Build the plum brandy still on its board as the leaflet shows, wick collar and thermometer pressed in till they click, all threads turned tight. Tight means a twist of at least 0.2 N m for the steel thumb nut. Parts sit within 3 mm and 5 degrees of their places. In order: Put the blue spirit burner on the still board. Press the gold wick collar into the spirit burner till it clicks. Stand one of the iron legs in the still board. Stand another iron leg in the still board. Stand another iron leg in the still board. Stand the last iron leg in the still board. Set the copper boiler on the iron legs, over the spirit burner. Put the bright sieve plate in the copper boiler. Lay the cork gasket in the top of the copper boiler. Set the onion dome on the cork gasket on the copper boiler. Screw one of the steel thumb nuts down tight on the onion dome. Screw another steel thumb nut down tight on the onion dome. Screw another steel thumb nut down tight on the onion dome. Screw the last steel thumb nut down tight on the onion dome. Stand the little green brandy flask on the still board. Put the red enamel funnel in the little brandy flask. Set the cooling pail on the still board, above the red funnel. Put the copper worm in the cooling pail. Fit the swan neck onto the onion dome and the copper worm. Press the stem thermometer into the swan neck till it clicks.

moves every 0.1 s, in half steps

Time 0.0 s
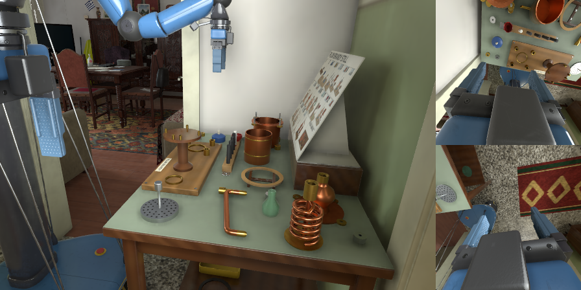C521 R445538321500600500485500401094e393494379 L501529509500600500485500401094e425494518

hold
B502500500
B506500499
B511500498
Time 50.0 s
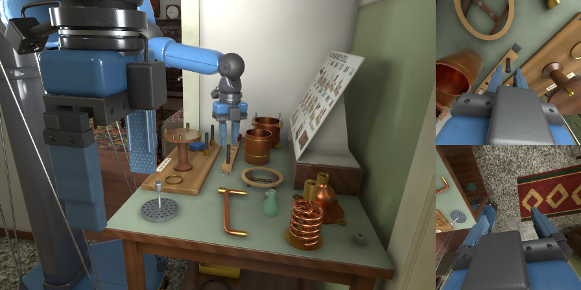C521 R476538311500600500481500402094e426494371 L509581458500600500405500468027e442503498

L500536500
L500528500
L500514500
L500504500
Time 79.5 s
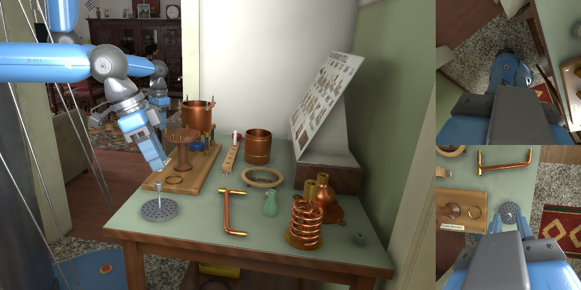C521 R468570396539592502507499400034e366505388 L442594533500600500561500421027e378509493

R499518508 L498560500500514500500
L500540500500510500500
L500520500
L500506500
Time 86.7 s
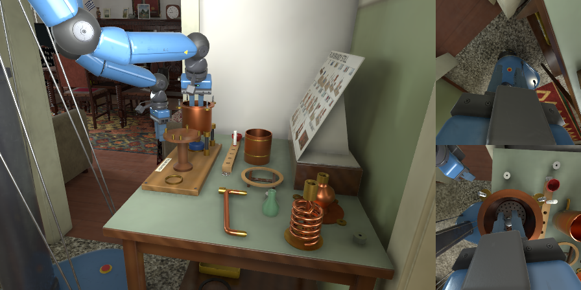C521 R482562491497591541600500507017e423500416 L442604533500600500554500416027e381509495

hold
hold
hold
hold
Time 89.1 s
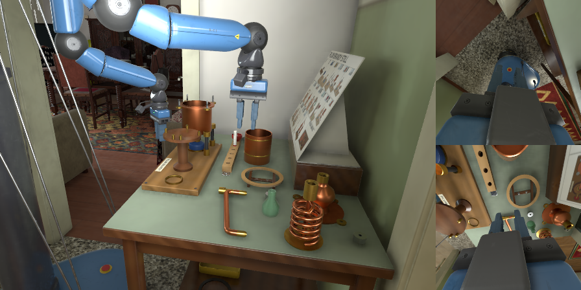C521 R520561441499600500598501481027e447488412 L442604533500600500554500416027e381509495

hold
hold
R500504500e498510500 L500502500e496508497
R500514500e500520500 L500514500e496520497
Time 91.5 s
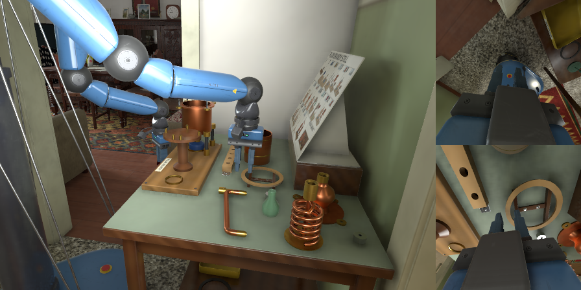C521 R520595442499600500598500481027e449513413 L442630533500600500554500416027e381536495

R500518500
R500506500
hold
R500498500500500498495
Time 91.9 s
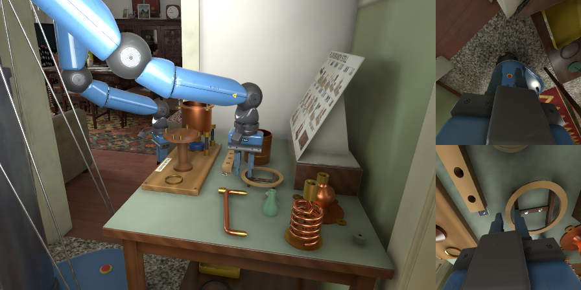C521 R520597442500600500598500481027e450512414 L442630533500600500554500416027e381536495

R500498500
hold
hold
R500500500500500500495
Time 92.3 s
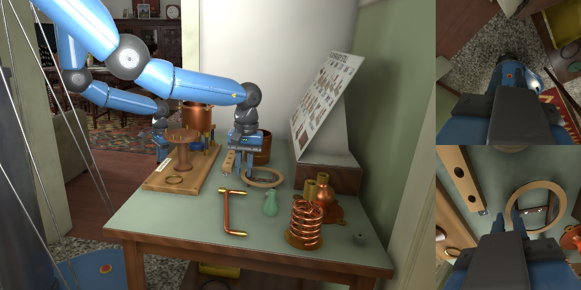C521 R520597442500600500598500481022e450513413 L442630533500600500554500416027e381536495

hold
R500500500502500500495
hold
R500500500500500500497
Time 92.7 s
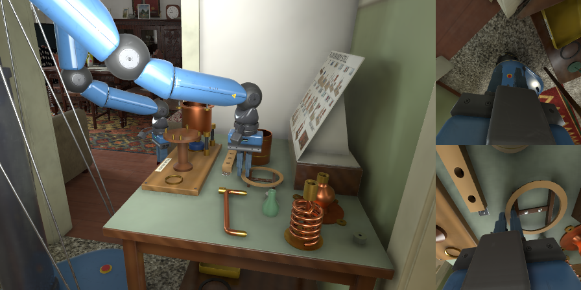C521 R520597442500600501598500481012e450513413 L442630533500600500554500416027e381536495

hold
R500500500500500500497
R498500500500500500497
R498500500500500500497
R500500500500500500497
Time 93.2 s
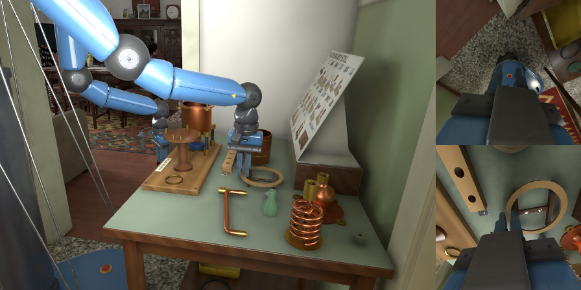C521 R520597442500600501598500481012e449513413 L442630533500600500554500416027e381536495

R500500500500500500497
R500496500500500500497
R502478500500506498497
R502454500503516494497
R501428504506530489497
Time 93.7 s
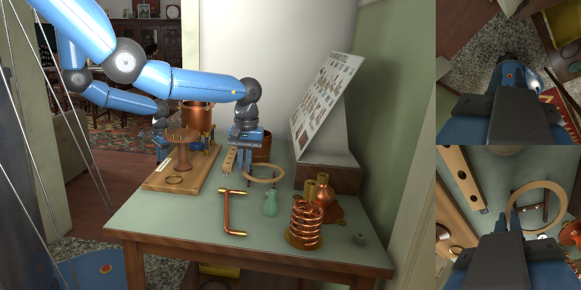C521 R521592442502600501597498475012e447516412 L442630533500600500554500416027e381536495

R499408506510542485497
R498400512513550484497
R496400516514552486497
R493400523514550488497
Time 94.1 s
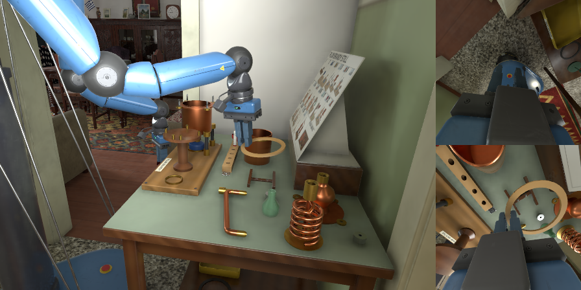C521 R520571444516599507582491443012e438522409 L442630533500600500554500416027e381536495

R489402531515550492497
R484406542517550496497
R476414551516550500500
R468428564516548504500
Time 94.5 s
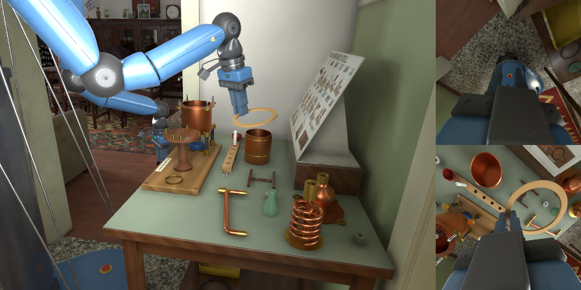C521 R517551453523597511554497416012e436522413 L442630533500600500554500416027e381536495

R461442575515548508500
R455460582512548512500
R453476586510548516500
R451490588508548517500
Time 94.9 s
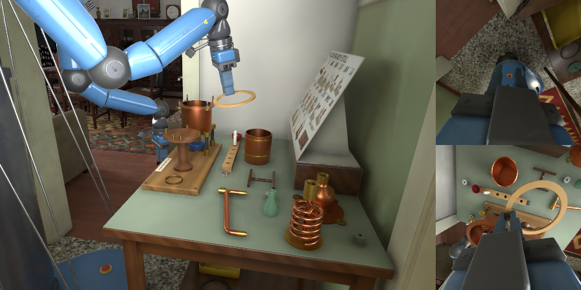C521 R507542470519597512520508402012e437519422 L442630533500600500554500416027e381536495

R448498589505550519500
R449502587501550520500
R449504585495550519500
R452506580493546517500
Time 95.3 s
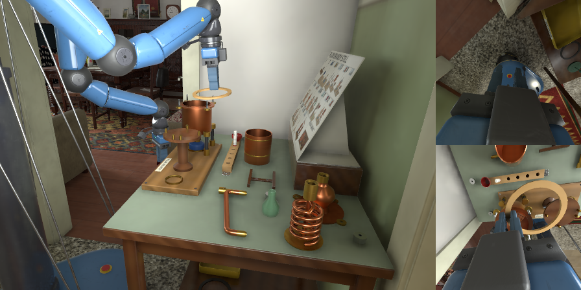C521 R496542489508599507482508402012e437512434 L442630533500600500554500416027e381536495

R458510569492540515497
R468512550492532511500
R481514530495522507500
R492510513497510504500
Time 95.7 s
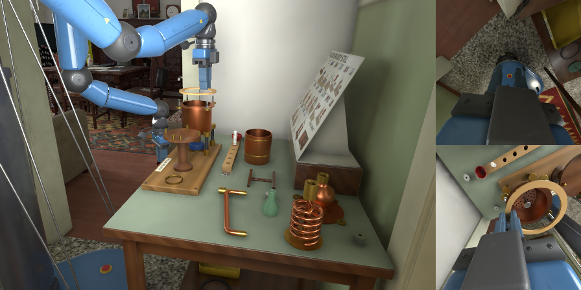C521 R489545501501600499458500409012e438505443 L442630534500600500554500416027e381536495

hold
hold
hold
hold
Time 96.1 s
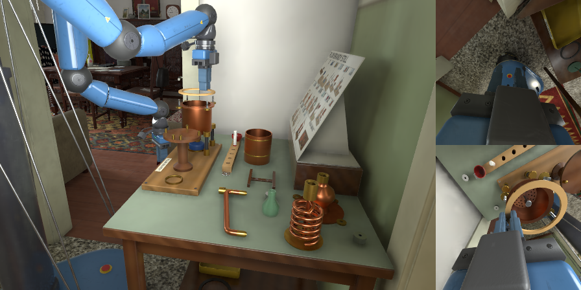C521 R489545501500600499457499410012e438505443 L442630533500600500554500416027e381536495

R498512502502502498497
R496526501502502498497
R498530500
R500528500
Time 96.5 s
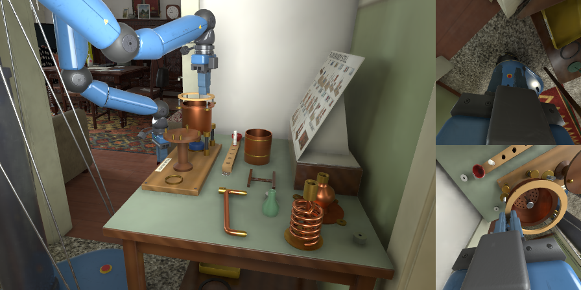C521 R488550502501600500456500410012e437506442 L442630533500600500554500416027e381536495

R500526500
R500524500
R498514500
R498504500500500500497
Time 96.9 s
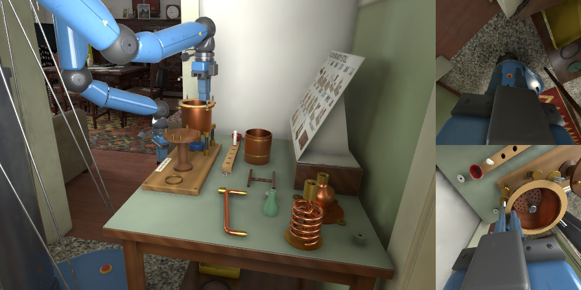C521 R488555502501600500456500410012e436507442 L442630533500600500554500416027e381536495

R500500500500498500497
R500500500500498500497
R500500500500500500497
R500500500500502500510
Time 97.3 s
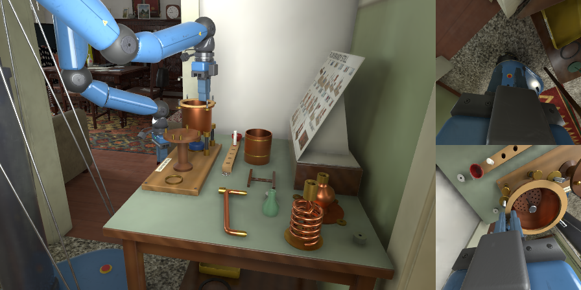C521 R488555502501600500457500410012e436507442 L442630533500600500554500416027e381536495

R500500500500500500508
hold
hold
R500496498
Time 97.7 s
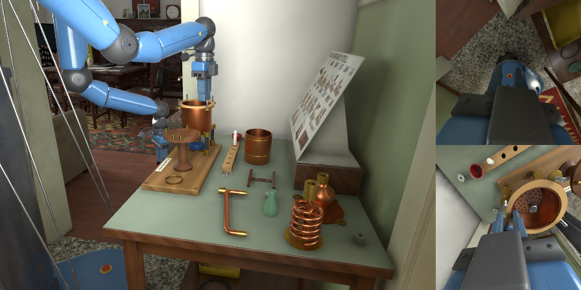C521 R488554502501600500457500410022e436507442 L442630533500600500554500416027e381536495

R503478496500500498500
R508458489499498496520
R525446465495494491500
R543444442494490487500
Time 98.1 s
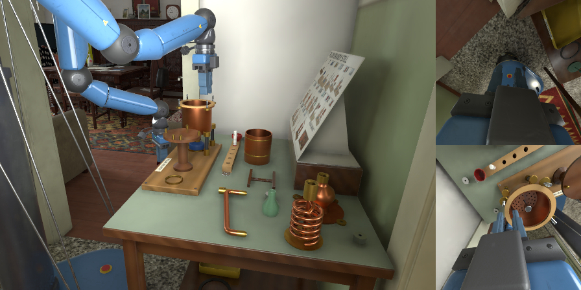C521 R491547498504600499459501409020e437507441 L442630533500600500554500416027e381536495

R556456425494490485500
R561470416492490485500
R563478414492488485500
R563484414494488485500
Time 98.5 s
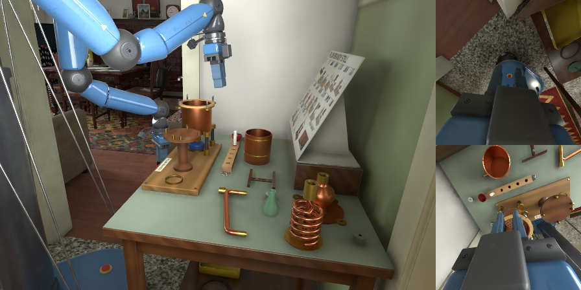C521 R504539481516599495467501406020e440511434 L442630533500600500554500416027e381536495

R563488414494490483500
R564492412494490483500
R565494415494490483500
R565496415494490483500
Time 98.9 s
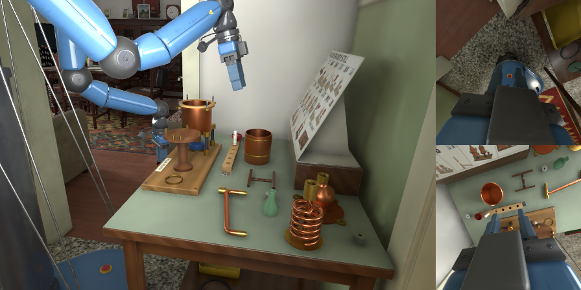C521 R518537462529596493475501403042e442514424 L442630533500600500554500416027e381536495

R565496415494490483500
R563498414496490483500
R563500414496490483500
R563504414496488483500
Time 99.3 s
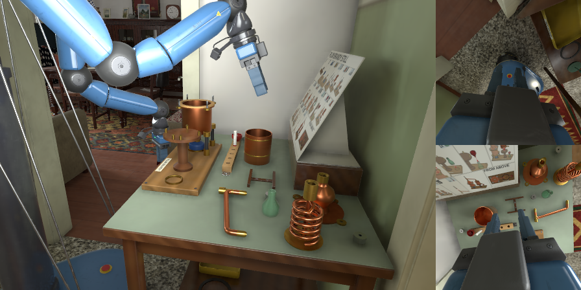C521 R532537443541591493482500402042e443517415 L442630533500600500554500416027e381536495

R563508416496488483500
R563512416498490484500
R563518418499490482500
R560524420499490482500
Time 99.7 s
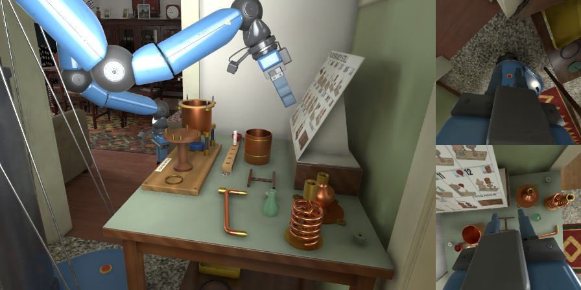C521 R546540424552585496491500400042e444519406 L442630533500600500554500416027e381536495

R558534422498490484500
R556544425498490484500
R550558435499490482500
R544570446501488482500
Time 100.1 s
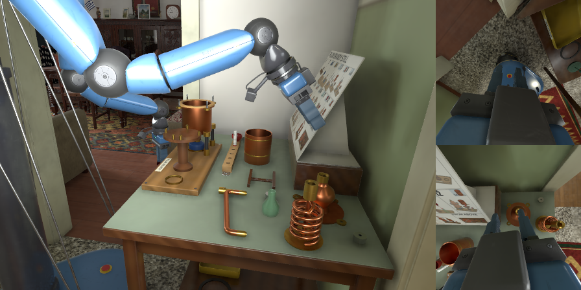C521 R559549408563578499499500400042e444520398 L442630533500600500554500416027e381536495

R532576462500490484500
R520576477500492486500
R510562489500494488500
R504542499501494492500
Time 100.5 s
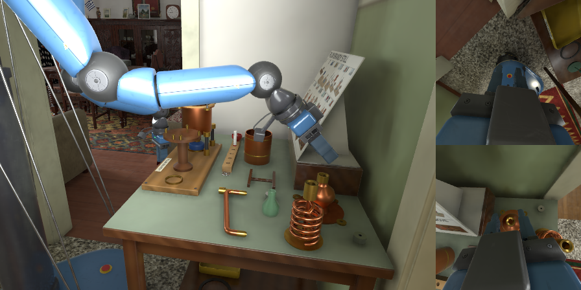C521 R564565402571571504506500400042e443521394 L442630533500600500554500416027e381536495

R500522502
R498508502500500498500
hold
hold
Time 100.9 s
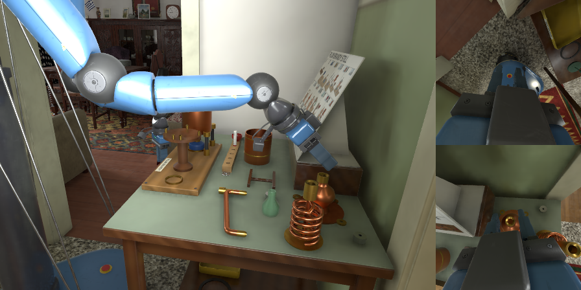C521 R564568402572569505507500400042e442522394 L442630533500600500554500416027e381536495

R502522502
R504544503
R502546502
R502536502500498500500
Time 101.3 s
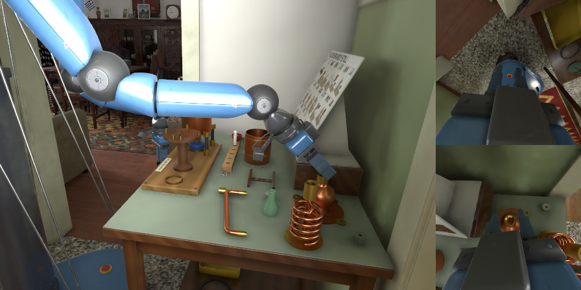C521 R565575402572569505507500400042e444521394 L442630533500600500554500416027e381536495

R500522500
hold
hold
R498500500500500500460
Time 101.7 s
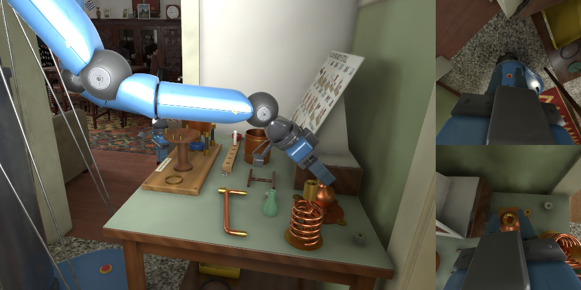C521 R565578402572569505508500400042e444520394 L442630533500600500554500416027e381536495

R498500500500500500460
R500500500500500500460
hold
R500498500500500500474
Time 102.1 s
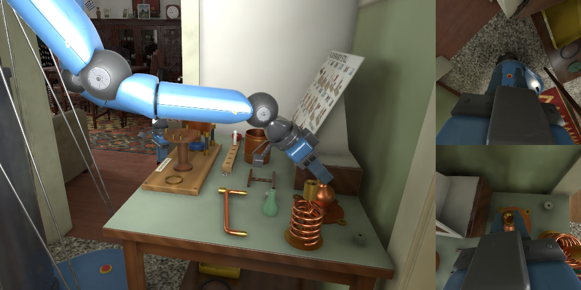C521 R565578402572569505508500400025e444520394 L442630533500600500554500416027e381536495

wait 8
R500496500
hold
hold
hold
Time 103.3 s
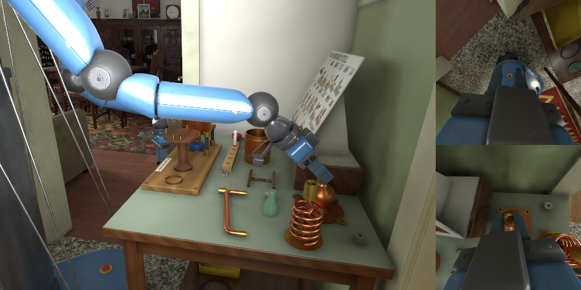C521 R565578402572570505508500400025e444520394 L442630533500600500554500416027e381536495

R498474502500496500500
R498446502500490500500
R497418504500482500500
R493400507500474500500
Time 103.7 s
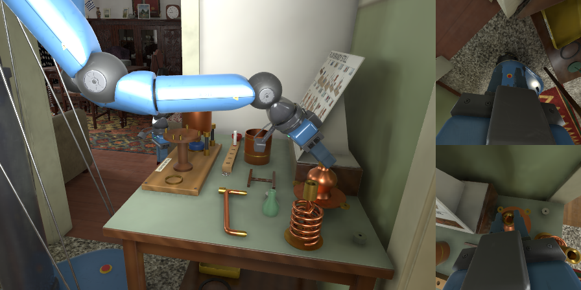C521 R564565403570570513518500402025e443521393 L442630533500600500554500416027e381536495

R488390510500470498500
R486390512500470498500
R480392515500470498500
R471394518500468500500
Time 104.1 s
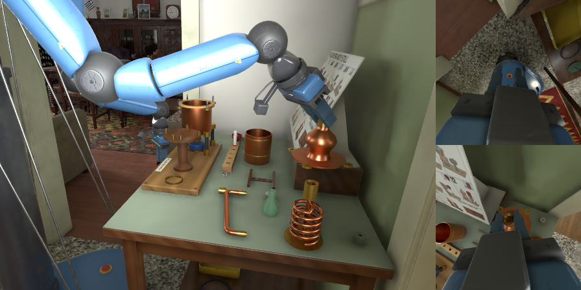C521 R560542406566570528539500408025e444521390 L442630533500600500554500416027e381536495

R460398524500468500500
R449404531500468498500
R434420537502470498500
R421436541502470500500
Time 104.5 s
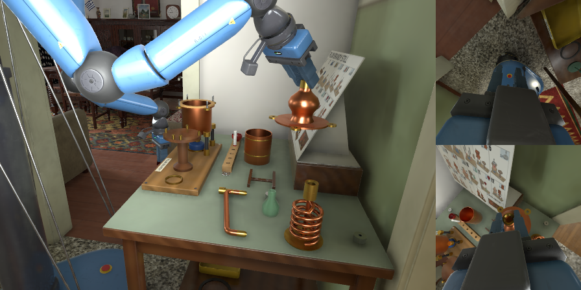C521 R547523413558569543559500420025e444521389 L442630533500600500554500416027e381536495

R408460547500468500500
R403478552500468500500
R400492558500468500500
R402498564500468500500
